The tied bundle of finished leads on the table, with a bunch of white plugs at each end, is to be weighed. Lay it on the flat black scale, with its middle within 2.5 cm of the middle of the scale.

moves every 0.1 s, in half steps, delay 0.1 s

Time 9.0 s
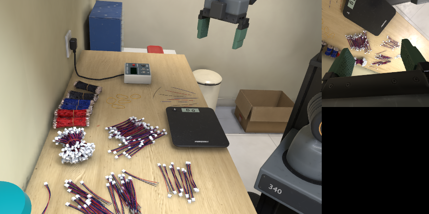C530 R542555435500600500577500437094e623511407

hold
R493504495500504500500
R483508489499512502500
R468514482499520504500
R458520474497526503500
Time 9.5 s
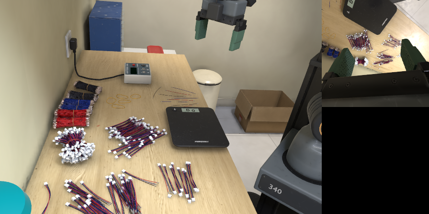C530 R539556433499600499572500431094e621511408

R450524469497530503500
R442528466497536503500
R439530463496538505500
R439530463496540505500
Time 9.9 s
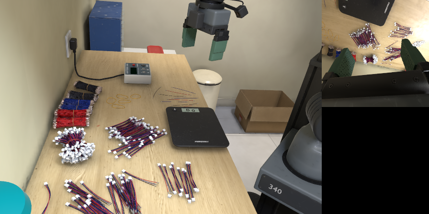C530 R527562426496600498552500415094e613511410

R439528463498540506500
R439530464497538508500
R439530464495538507500
R439528463496540505500
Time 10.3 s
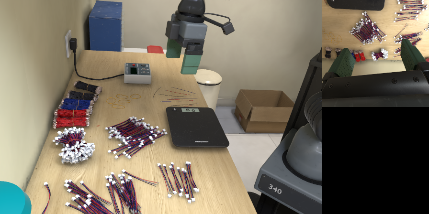C530 R516568419492600497529500404094e605512410

R437530462496540505500
R437530462495538507500
R439530464495538507500
R439530464496538505500
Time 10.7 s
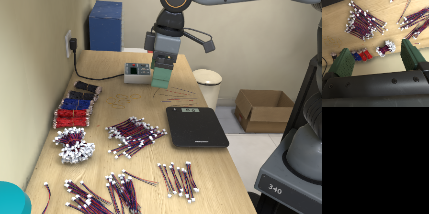C530 R501575410488599497497497400094e592516409

R438532466496538505500
R440532467496540505500
R440532467498540506500
R439534469498538506500
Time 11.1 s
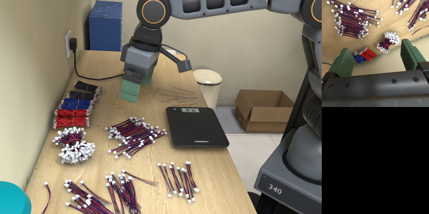C530 R488582403484599499468494405094e580522407

R439534469496538505500
R438536471495540507500
R438538471495540507500
R439540473496538505500
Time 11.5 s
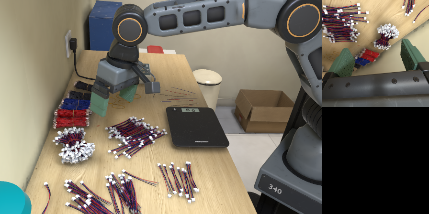C530 R475590397481598502443490419094e569530404

R439542480498538506500
R440544482498538506500
R448544489496536505500
R458544499496532505500
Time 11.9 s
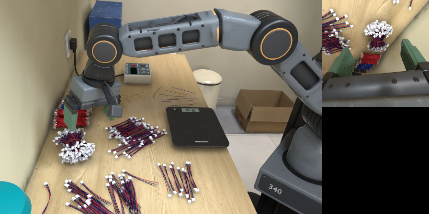C530 R464598393479598505425487435094e560539401

R470536506499524504500
R480528508499518504500
R489518507499512502500
R496508505
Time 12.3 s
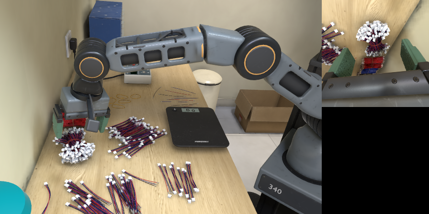C530 R458605394478597507415485449094e554548401

hold
hold
R499500502
R494510511500498500500
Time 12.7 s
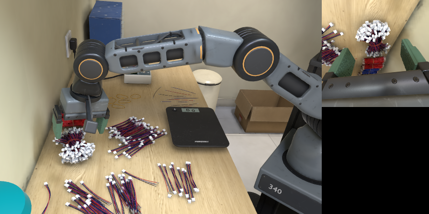C530 R458606394478597507415485450094e553549401

R487522523
R482536532500498500500
R479546535500496500500
R478552530
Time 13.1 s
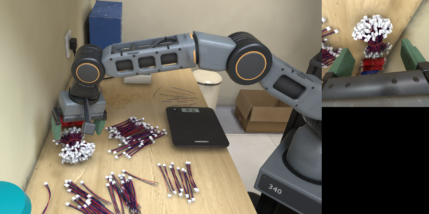C530 R455612400478597507416485448094e550554404

R481556523499496502500
R485550512
R489542507500498500460
R492530504500500500460
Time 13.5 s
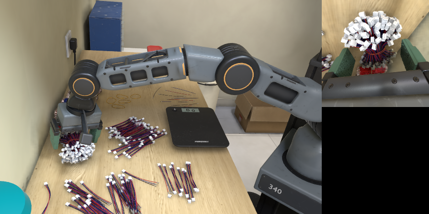C530 R451623404478597506417484447094e546562405

R496520500500500500460
R498508499502500501460
R500504500502500501460
R500500500500500500460
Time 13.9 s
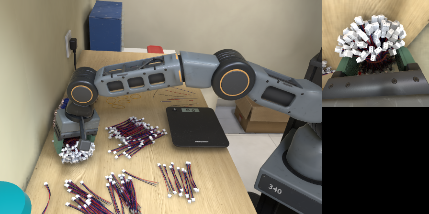C530 R451626404478597507417485446065e546563405

R500500500500500500490
R500500500500500500490
R500500500500500500490
hold
hold
